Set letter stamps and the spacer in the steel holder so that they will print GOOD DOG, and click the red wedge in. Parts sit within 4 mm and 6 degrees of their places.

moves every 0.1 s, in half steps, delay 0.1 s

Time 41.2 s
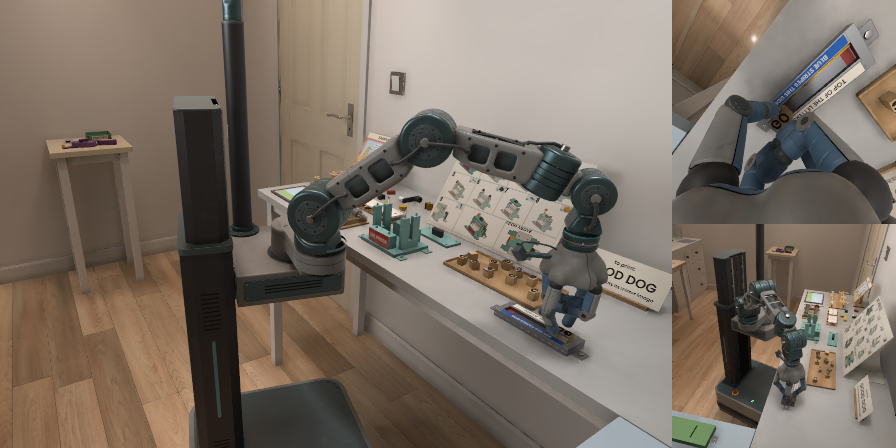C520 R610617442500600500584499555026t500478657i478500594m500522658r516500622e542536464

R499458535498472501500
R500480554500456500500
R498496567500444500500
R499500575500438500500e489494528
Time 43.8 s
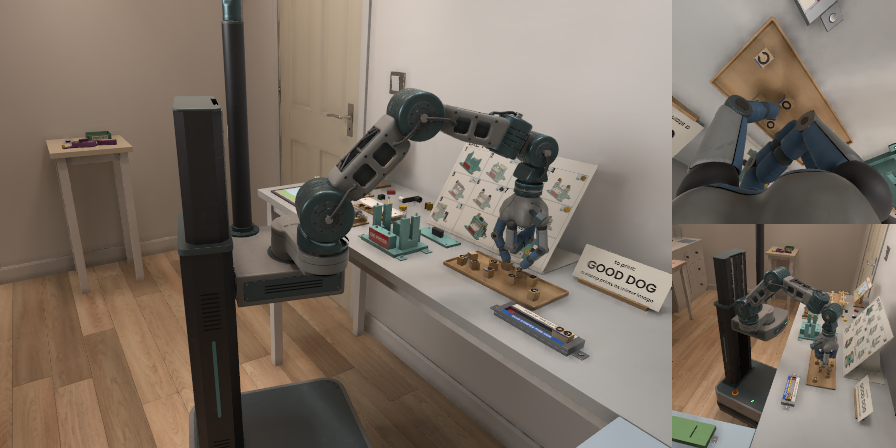C520 R608614501500600500435500576026t500478657i477500594m500522658r516500622e539530488

R492530490
R494536490
R498534494
R499526498
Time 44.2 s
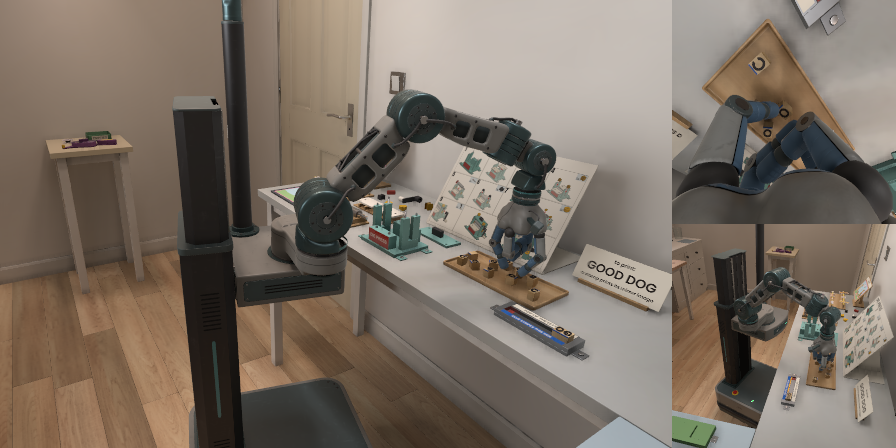C520 R607620499500600500435500576026t500478657i477500594m500522658r516500622e540532488

R498518501
hold
R500502500
hold
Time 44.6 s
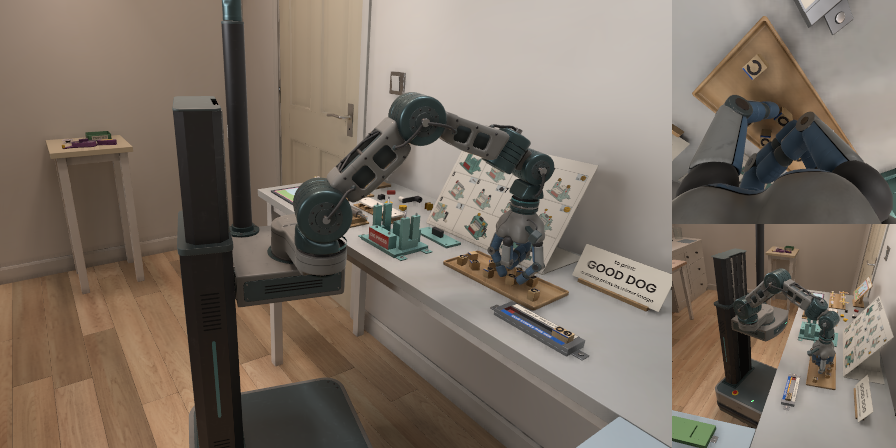C520 R607623499500600500435500576026t500478657i477500594m500522658r516500622e540532488

hold
Rt500504500m500496500
hold
Rm500496500
Rt500502500
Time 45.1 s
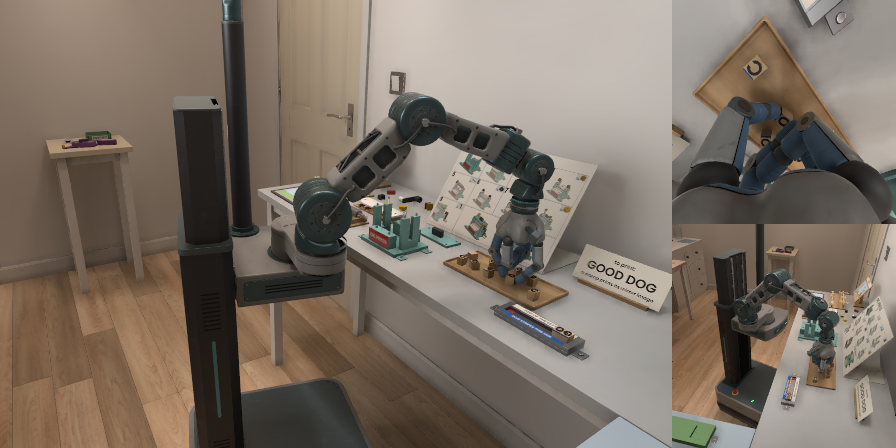C520 R607623499500600500435500576019t500481658i477500594m500519658r516500622e540532488

Rt500503500m500496499
Rt500504500m500494499
Rt500505499m500493498
Rt500505498m500492497
Rt500505497m500492496
Rt500505496m500491495
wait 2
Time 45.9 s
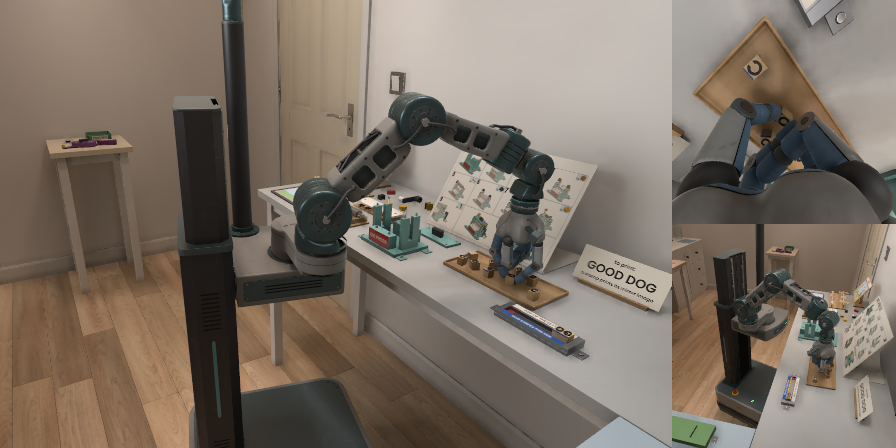C520 R607623499500600500435500576018t500482658i477500594m500519658r516500622e540532488

R500482500
R499462498500502500500
R501442491500508500500
R500434478500518500500
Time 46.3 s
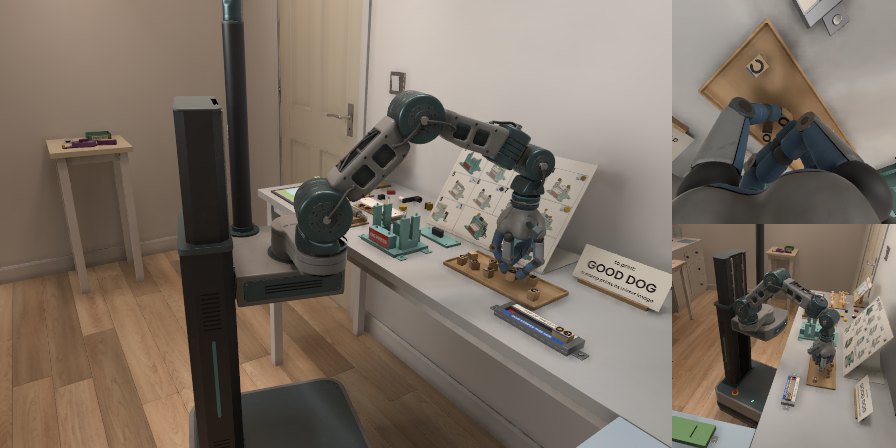C520 R607619499500600500435500576017t500482657i477500594m500518658r516500622e539531488

R499454460500538500500
R499480442500554500500
R500496429501566502500e495506470
R498500423501572502500e496508467
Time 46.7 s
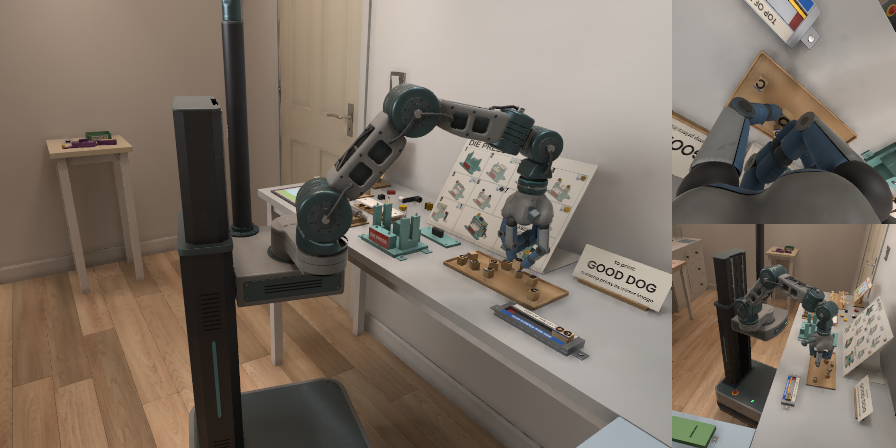C520 R607610491501600500457500590017t500482657i477500594m500518658r516500622e537528484

R496502420498572501500e499508470
R499502421498572501500
R499500421500572500500
R499500421500572500500
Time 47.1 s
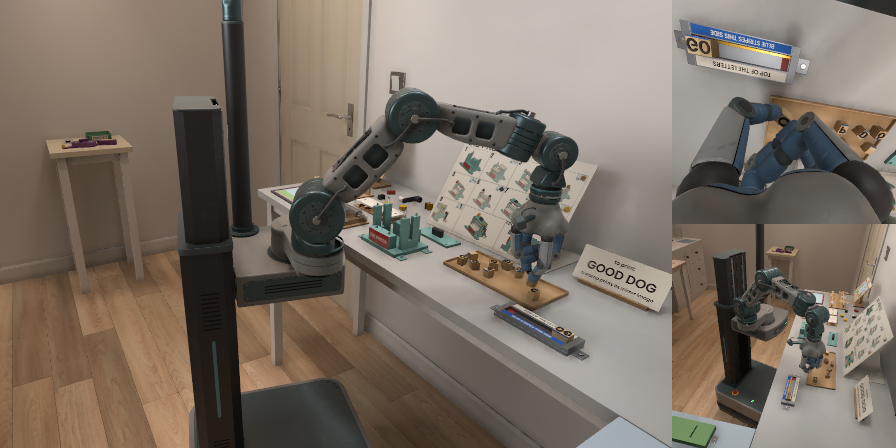C520 R607610474500600500509500600017t500482657i477500594m500518658r516500622e536530477

R498500423500572500500
R499500425500572500500
R499500427500570500500
R500504434498562501500
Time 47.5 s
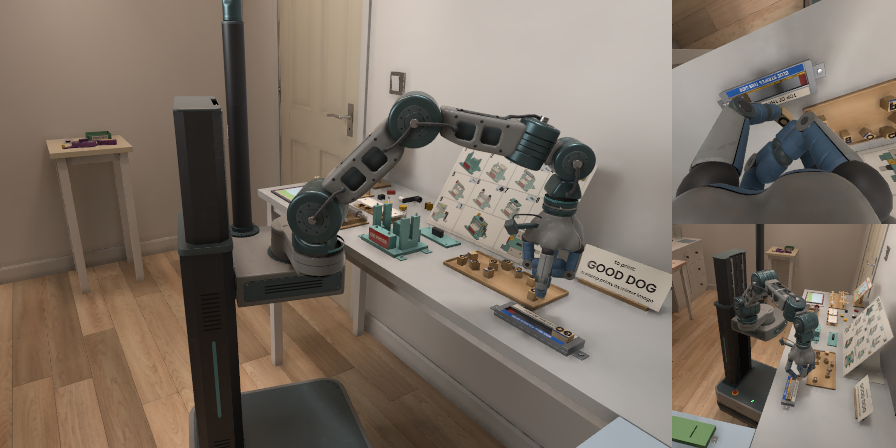C520 R606610456500600500564500577017t500482657i477500594m500518658r516500622e537531469

R498520451498546501500
R498534468499528498500e503518481
R499530486499514498500
R500518496
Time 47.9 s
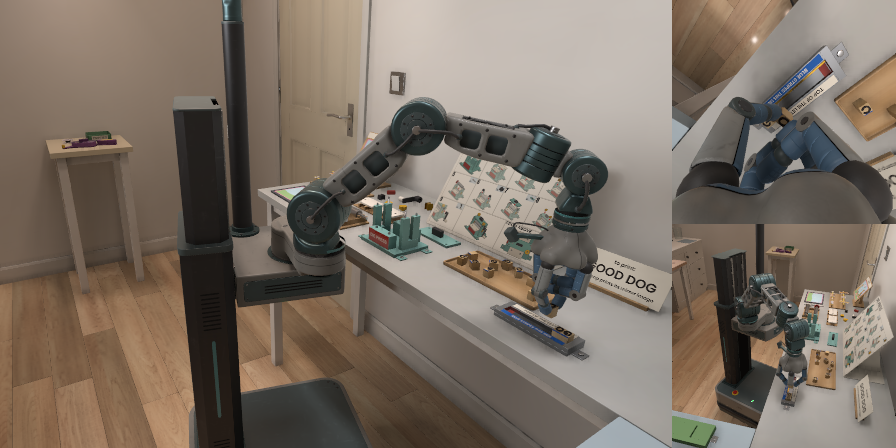C520 R606614447500600500583500555017t500482657i477500594m500518658r516500622e538533466

R501508502500500500500
hold
hold
hold
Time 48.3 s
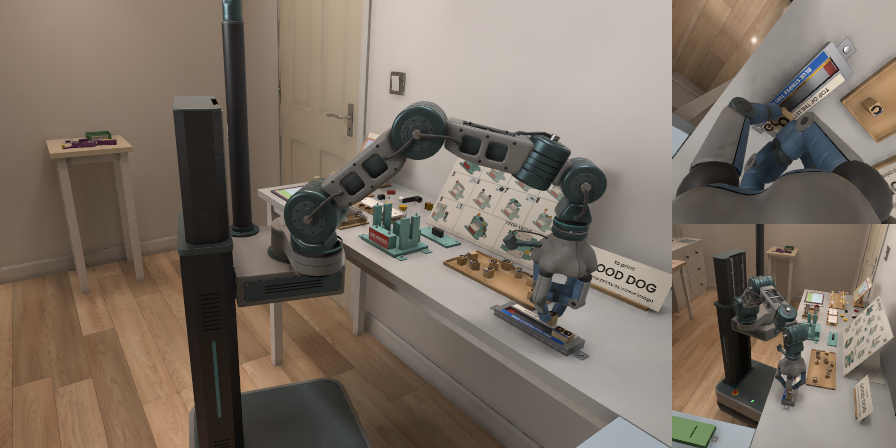C520 R606616446500600500584500554017t500482657i477500594m500518658r516500622e539534465

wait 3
R502504499
R502508499
R502514499
R500516500
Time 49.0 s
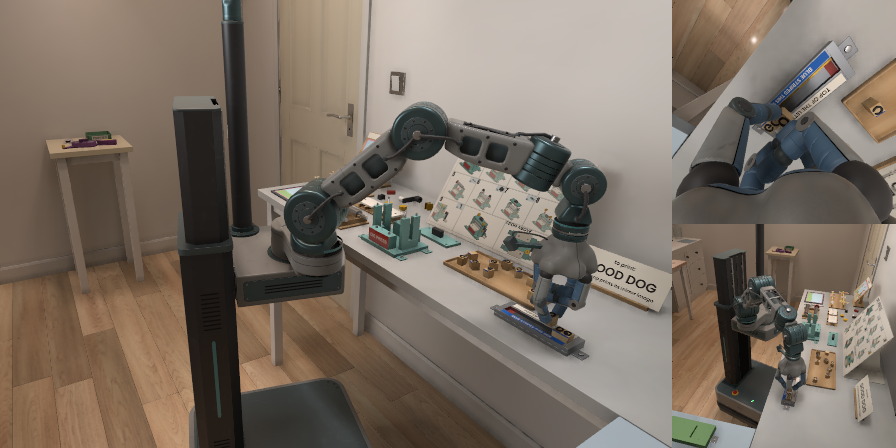C520 R607617446500600500584500554017t500482657i477500594m500518658r516500622e539535465

R500514500
R500510500
R500506500
R503504501
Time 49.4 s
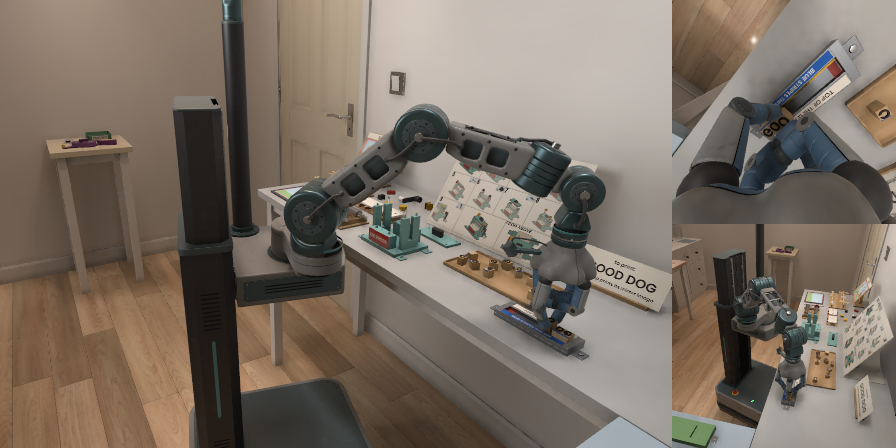C520 R607620446500600500584500554017t500482657i477500594m500518658r516500622e540536465

hold
R505502502
R503502501
R502504499
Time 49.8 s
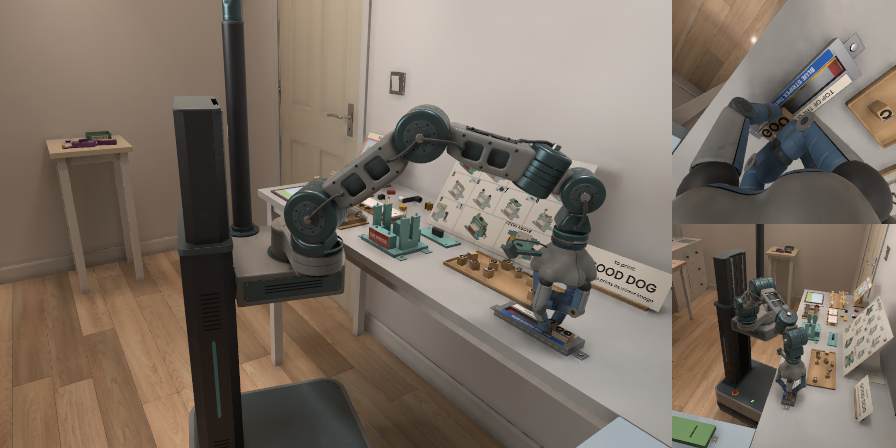C520 R607621446500600500584500554017t500482657i477500594m500518658r516500622e540536465

R502506499
hold
R501502497
R501502497
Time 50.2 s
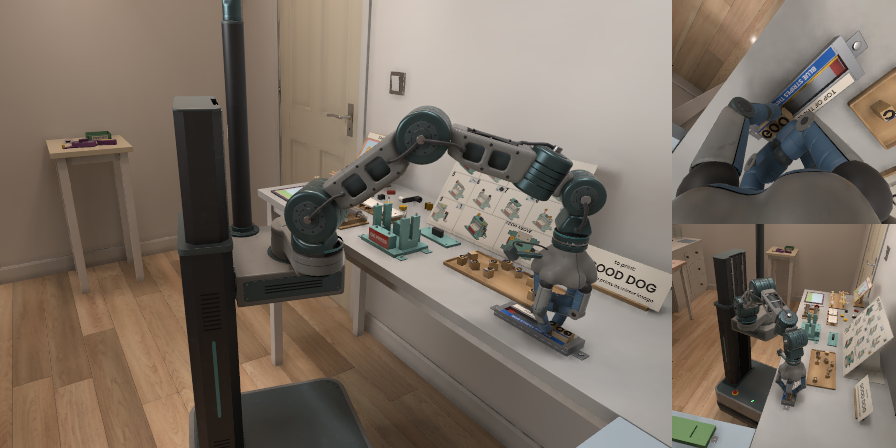C520 R607622446500600500584500554018t500482657i477500594m500518658r516500622e541536465

R501502497
hold
hold
Rt500497500m500503500
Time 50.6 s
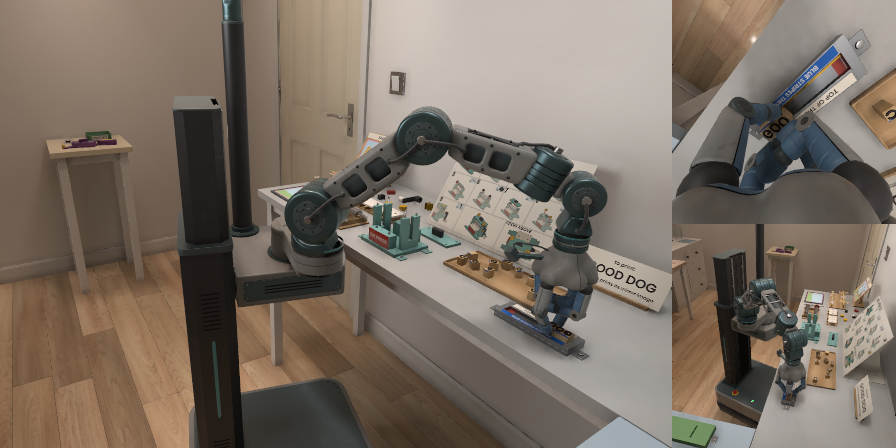C520 R608622445500600500584500554018t500482657i477500594m500518658r516500622e541537465

Rt500495500m500505500
Rt500494500m500506500
Rt500497500m500504500
Rt500500501m500501500
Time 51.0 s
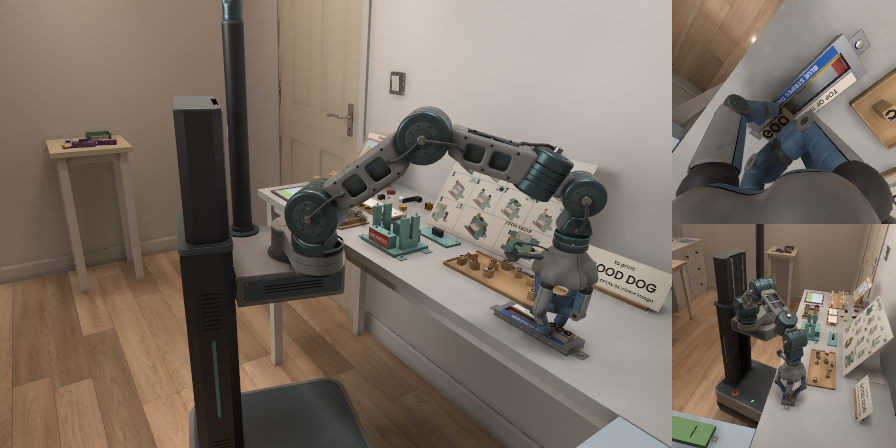C520 R608622446500600500584500554029t500476657i477500594m500524658r516500622e541537465

Rt500502500m500499500
Rt500502500m500498500
Rt500501500
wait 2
R500482500
R499464503498502501500
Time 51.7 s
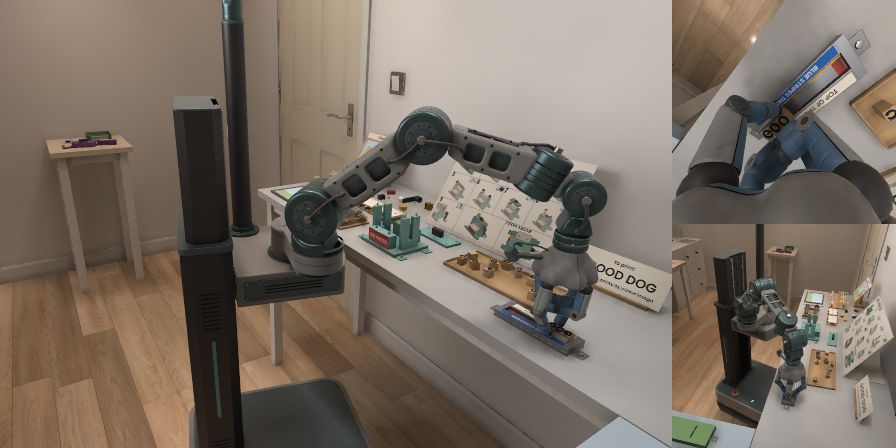C520 R608622445500600500584500554025t500478657i477500594m500522658r516500622e541537465

R500446511498506501500
R501440523500514500500
R501458547500528500500
R503484568501542502500
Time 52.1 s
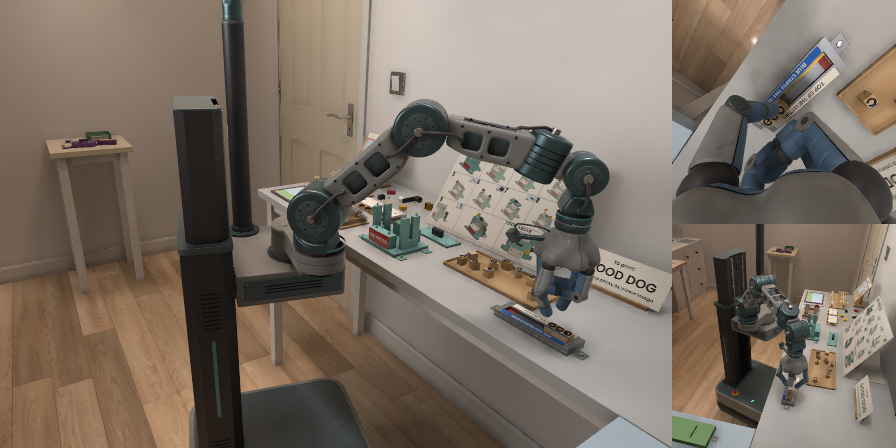C520 R608612448500600499587500549025t500478657i477500594m500522658r516500622e539533467

R506498586501550502500
R503500591500556500500e495490536
R502500594502558499500
R502500594502558499500
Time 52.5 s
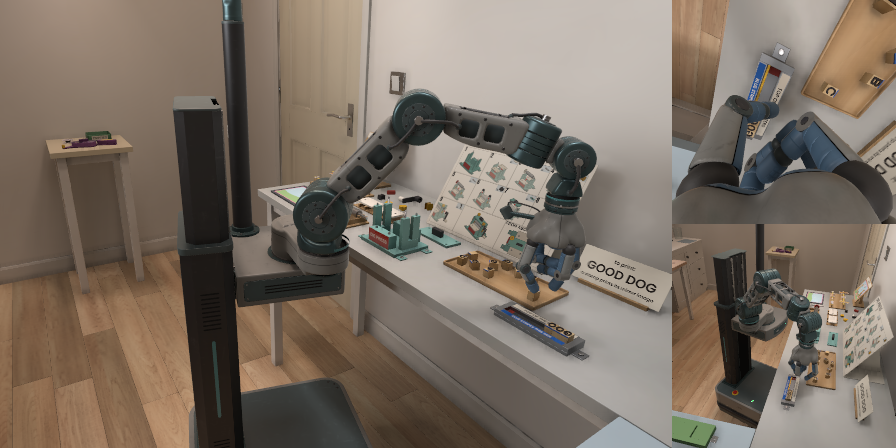C520 R608610465500600499599500516025t500478657i477500594m500522658r516500622e538529475

R504502593500556500500
R502500594500556500500
R502500594502558499500
R502500594502558499500
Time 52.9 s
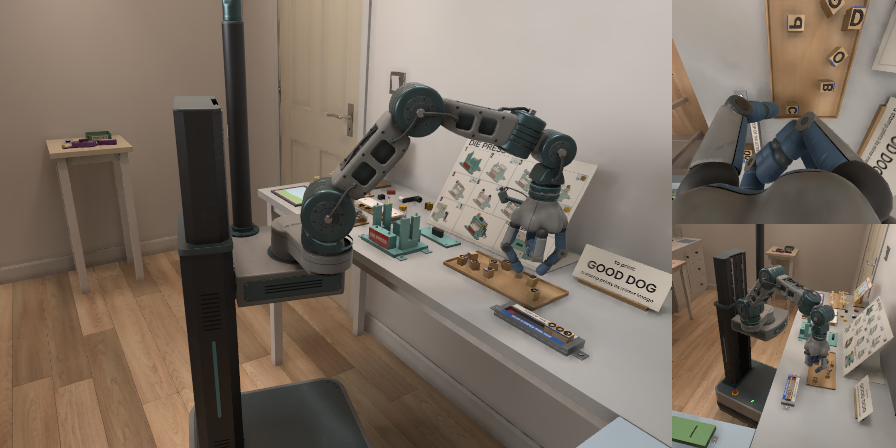C520 R609610484500600499597500474025t500478657i477500594m500522658r516500622e539527483

R502500594500558500500
R504500593501558502500
R505500588502556499500e514506535
R504500580502550499500e510508531
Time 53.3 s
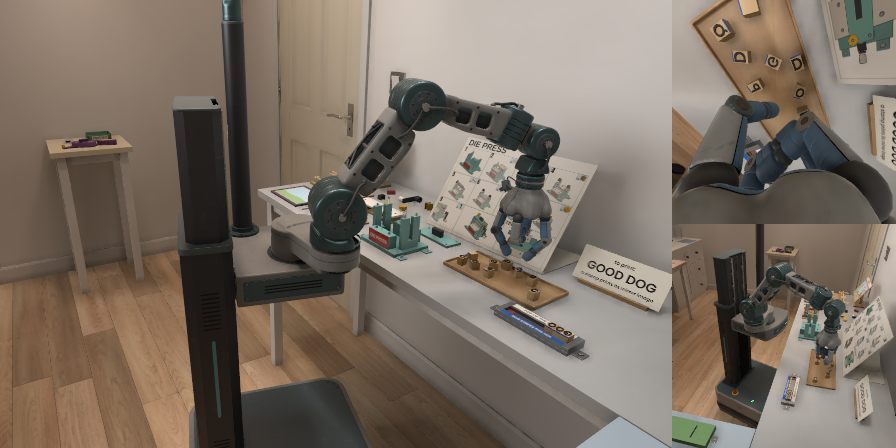C520 R609610505500600499577500436025t500478657i477500594m500522658r516500622e541526492

R501510562500538500500
R502520542500526500500
R501522519500514500500
R500514504
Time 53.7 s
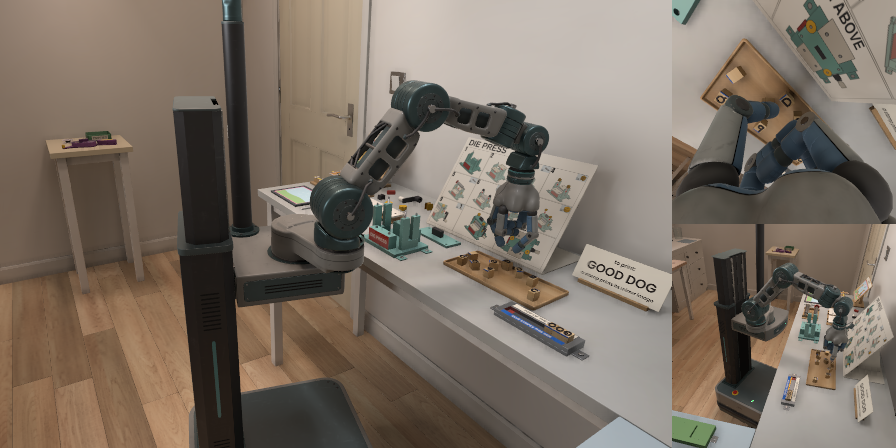C520 R610612518500600499555500417025t500478657i477500594m500522658r516500622e543527498

R500508500502500499500
R500502500
hold
hold
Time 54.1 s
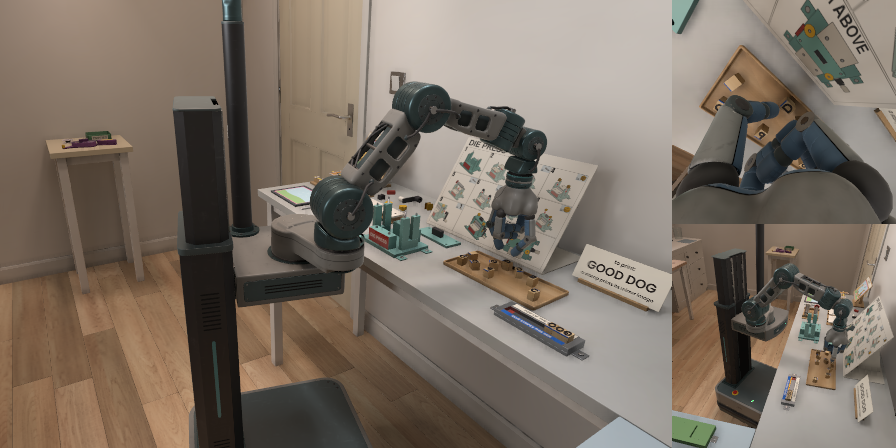C520 R610614519500600500554500416025t500478657i477500594m500522658r516500622e544528498

R500500500
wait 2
R507514502
R512528504
R512536504
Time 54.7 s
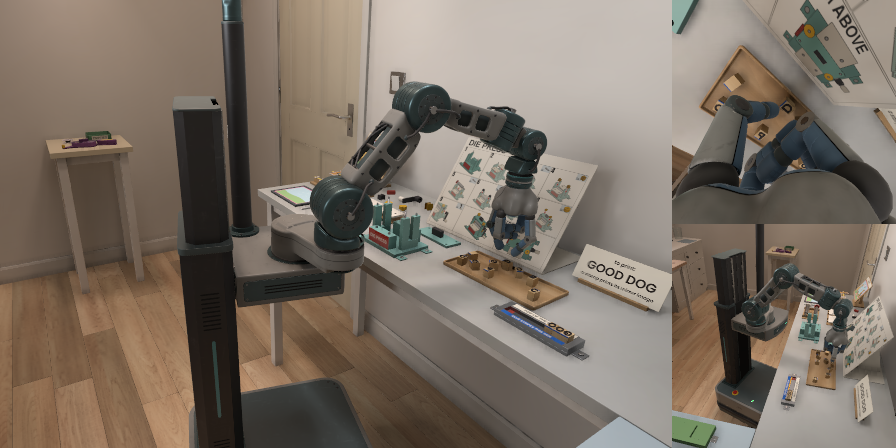C520 R610615519500600500554500416025t500478657i477500594m500522658r516500622e545528498

R505534502
R502526499
R499518498
hold
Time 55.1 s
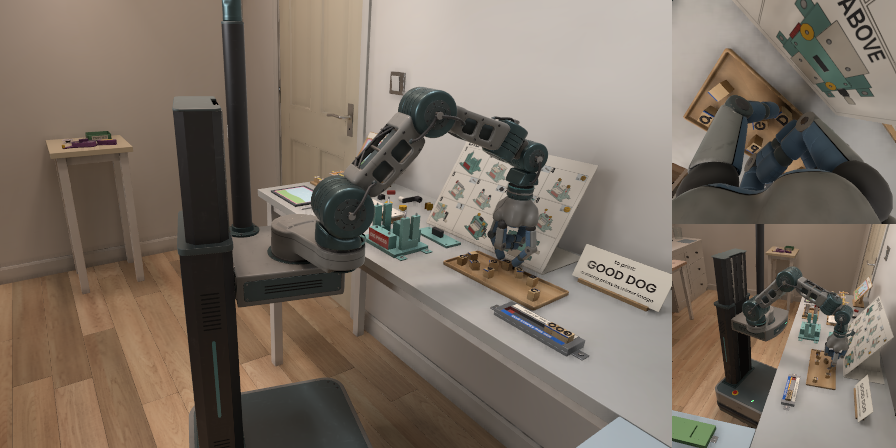C520 R612622520500600500554500416025t500478657i477500594m500522658r516500622e548531499

hold
hold
Rt500504500m500496500
hold
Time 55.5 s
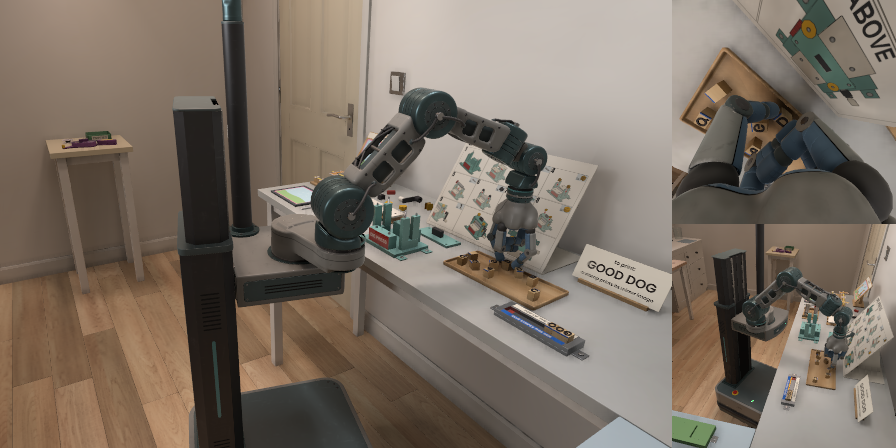C520 R612623519500600500554500416024t500479658i477500594m500521658r516500622e548531499

hold
Rt500502500m500497500
Rt500503499m500496499
Rt500505499m500495498
Rt500505498m500494497
Rt500506498m500493497
